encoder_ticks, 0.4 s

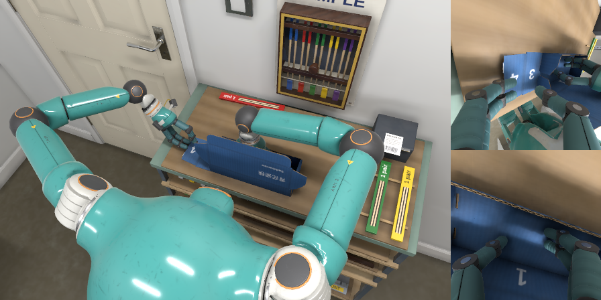R joints 97 33 -86 99 88 -77 153, 410 3 877, 1 0 -100, 39 -92 0, 60, tips 0 -39 146, 12 37 146, -12 38 147. L joints 55 83 -55 108 -55 58 -66, 402 219 912, -5 -67 -74, 5 -74 67, 29, tips 0 24 145, 12 -23 147, -12 -22 147. Torso joints 471. Base. Camera -128 -234 1855, 48 29 -83, 39 -92 -9
3155,2428,1069,3178,3049,1175,3792,60,0,-39,146,12,37,146,-12,38,147,2673,2987,1418,3273,1424,2703,1294,29,0,24,145,12,-23,147,-12,-22,147,471,0,0,2048

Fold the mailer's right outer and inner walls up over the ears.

3148,2421,1059,3176,3037,1183,3797,61,0,-43,146,12,37,147,-12,32,147,2750,2974,1347,3288,1288,2735,1399,29,0,24,145,12,-23,147,-12,-22,147,470,0,0,2048
